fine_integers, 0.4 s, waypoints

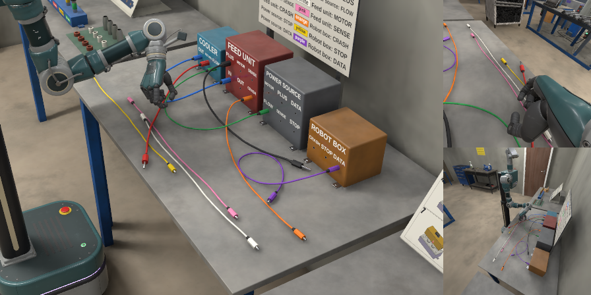R 403 -341 78, 27 -30 -92, -81 -59 -4, 14, tips 17 27 106, 17 67 108, 6 44 74, -10 40 66, -21 39 60. Base. Camera -222 -1772 989, 40 72 -57, 87 -49 0
40337,-34116,7800,26167,-13424,5747,1364,1671,2696,10613,1737,6724,10802,644,4397,7377,-973,3993,6594,-2096,3853,5951,0,0,0

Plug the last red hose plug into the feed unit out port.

28518,-45788,6249,22108,-17806,4839,1357,1683,2701,10613,1741,6710,10795,645,4400,7390,-977,3982,6589,-2068,3859,5960,5,4,-2
